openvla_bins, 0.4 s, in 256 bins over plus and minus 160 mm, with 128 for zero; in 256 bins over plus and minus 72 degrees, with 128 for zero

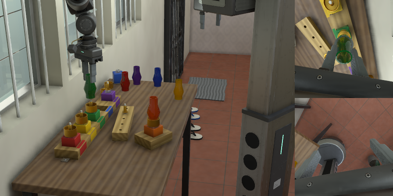R 324 -377 2173, 1 93 37, 76 -25 61, 110. L -216 -74 1576, 0 93 37, -70 -26 66, 30. Base. Camera 1511, -1 -93 -37

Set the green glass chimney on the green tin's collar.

128 128 128 128 128 128 255 129 144 136 128 128 127 47 128 128 128
